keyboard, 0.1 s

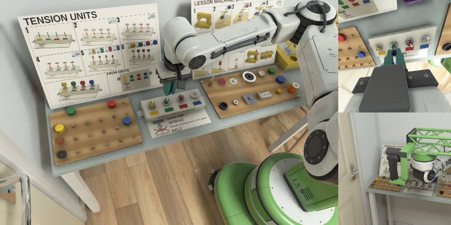R 73 606 488, 0 100 0, 94 0 35, 12. Base. Camera 704, 10 83 54, 99 -12 0

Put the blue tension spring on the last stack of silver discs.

> d22 r1 w7 x3
